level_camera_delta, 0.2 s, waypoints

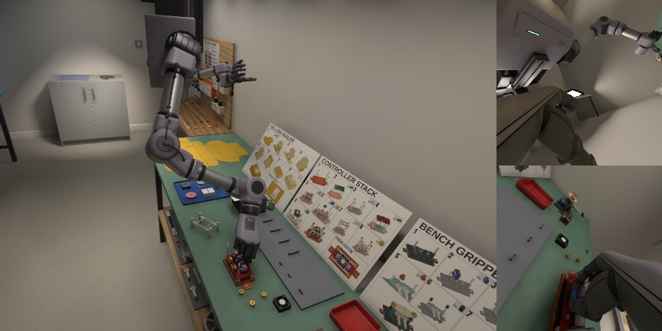R 40 674 703, -21 97 -9, 15 -6 -99, 5, tips 15 32 124, 21 59 125, 5 45 63, -12 43 55, -28 41 51. L 21 230 1456, 87 -18 -46, 49 39 78, 96, tips 15 12 123, 26 -105 124, 5 -106 125, -16 -106 122, -40 -102 103. Base. Camera 727, 3 44 90, 100 -7 0

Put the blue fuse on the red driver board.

R499503501498500499495t506524491i498476489m500500500r500500500l500500500 L500500500t500500500i500500500m500500500 B500500500
